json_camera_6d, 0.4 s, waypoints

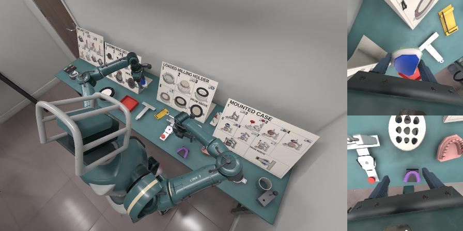R 62 129 922, 11 53 84, 88 35 -33, 88. L -223 -233 1113, 12 53 84, -11 85 -52, 71. Base. Camera 947, -11 -54 -83
{"right": {"position": [0.062, 0.129, 0.922], "rotation": [0.471, -0.770, 0.431, 0.876, 0.350, -0.333], "gripper": 0.088}, "left": {"position": [-0.223, -0.233, 1.113], "rotation": [0.987, 0.034, -0.158, -0.112, 0.848, -0.517], "gripper": 0.071}, "base": [0.000, 0.000, 0.000]}

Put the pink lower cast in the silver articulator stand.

{"right": {"position": [0.134, 0.146, 0.900], "rotation": [0.940, -0.330, 0.090, 0.325, 0.777, -0.539], "gripper": 0.088}, "left": {"position": [-0.231, -0.205, 1.078], "rotation": [0.728, 0.528, -0.436, -0.676, 0.660, -0.329], "gripper": 0.057}, "base": [0.000, 0.000, 0.000]}
